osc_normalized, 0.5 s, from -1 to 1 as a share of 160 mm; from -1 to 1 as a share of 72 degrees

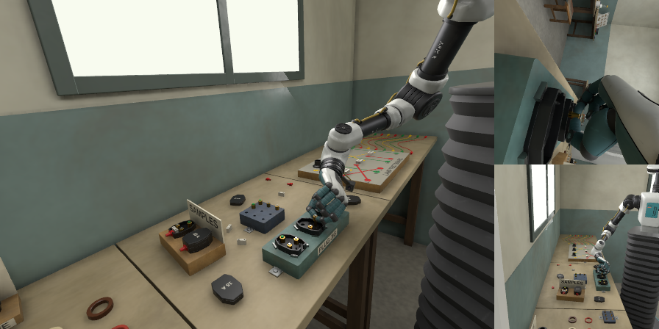R 366 -241 57, 82 8 -57, -3 99 10, 0, tips 18 35 106, 19 56 108, 6 43 68, -10 42 60, -21 40 54. Base. Camera 639 215 375, -25 -92 -30, -95 28 -9

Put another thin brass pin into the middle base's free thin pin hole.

[0.002, -0.003, -0.008, 0.000, 0.000, 0.000, 0.99, 0.000, 0.000, 0.000, 0.000, 0.000, 0.000, 0.000, 0.000, 0.000, 0.000, 0.000, 0.000, -0.002, -0.002, 0.010, 0.000, 0.000, 0.000]
